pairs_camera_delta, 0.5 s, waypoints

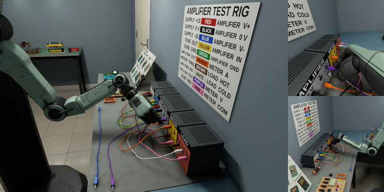R 72 113 858, 64 63 44, 19 42 -89, 3, tips 20 41 148, 21 73 150, 8 52 83, -13 49 73. Base. Camera 576, 1 -90 -44

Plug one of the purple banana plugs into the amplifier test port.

position x=-12 y=+6 z=+0 rotation rx=+2.8 ry=+9.3 rz=-10.7 grip=-2 thumb thumb_x=-1 thumb_y=+6 thumb_z=+0 index index_x=+0 index_y=-9 index_z=+0 middle middle_x=-1 middle_y=+1 middle_z=+7 ring ring_x=+0 ring_y=-1 ring_z=+6 | base forward=+0 left=+0 turn_left=+0.0
